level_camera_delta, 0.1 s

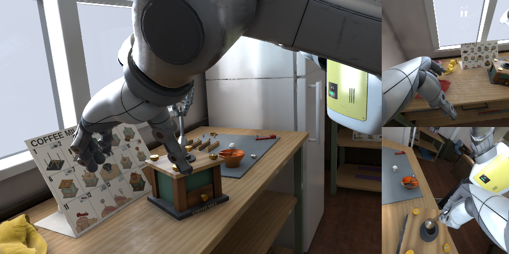R -44 188 1024, 0 100 1, 99 -1 15, 0, tips 17 39 134, 19 58 135, 7 49 68, -11 47 60. L -75 131 425, 8 86 51, 94 10 -32, 104, tips 9 10 133, 25 -112 135, 6 -113 135, -11 -113 131. Base. Camera 473, -2 23 97, 100 8 0

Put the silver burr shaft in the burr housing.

R494513479499516500500t501514496i502487495m500500500r500500500 L500500500 B500500500
